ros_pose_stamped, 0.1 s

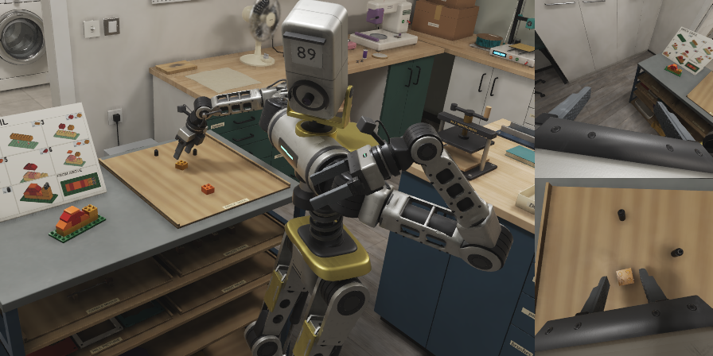R 225 -630 69, 26 -32 -91, -78 -62 0, 53. L 202 344 453, 80 -30 -52, -42 -90 -13, 110. Base. Camera 663 1190 985, -34 -81 -47, -93 35 7
right_pose: {position: {x: 0.2254, y: -0.6300, z: 0.0692}, orientation: {x: 0.880, y: -0.424, z: 0.192, w: 0.090}}
right_gripper: {position: 0.0529}
left_pose: {position: {x: 0.2017, y: 0.3436, z: 0.4533}, orientation: {x: 0.843, y: -0.220, z: 0.488, w: 0.053}}
left_gripper: {position: 0.1100}
base: {forward: 0.0000, left: 0.0000, turn_left: 0.000}

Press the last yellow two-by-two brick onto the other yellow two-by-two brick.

right_pose: {position: {x: 0.2261, y: -0.6297, z: 0.0693}, orientation: {x: 0.881, y: -0.423, z: 0.192, w: 0.090}}
left_pose: {position: {x: 0.2018, y: 0.3436, z: 0.4533}, orientation: {x: 0.843, y: -0.220, z: 0.487, w: 0.053}}
